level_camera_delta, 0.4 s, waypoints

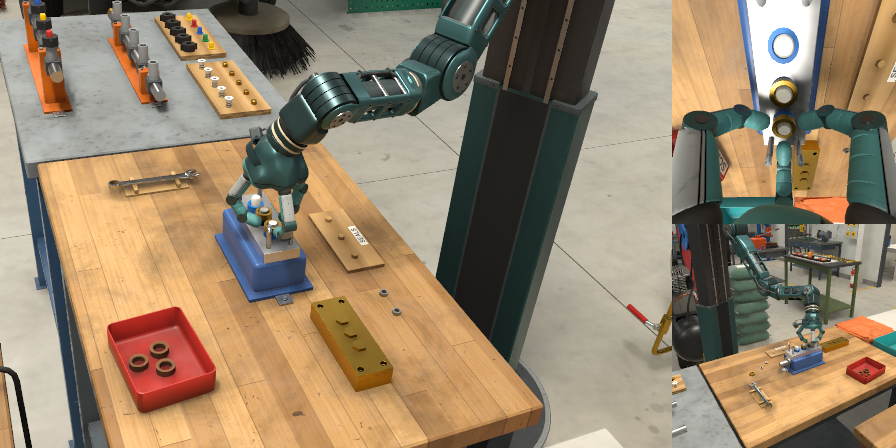R -38 709 1042, 0 100 0, 99 0 -11, 36, tips 0 -26 137, 23 13 136, -22 13 136. Base. Camera 807, 5 55 83, 100 -9 0

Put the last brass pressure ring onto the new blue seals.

R491458536500502500501t500500500i500501500m500500500 B500500500
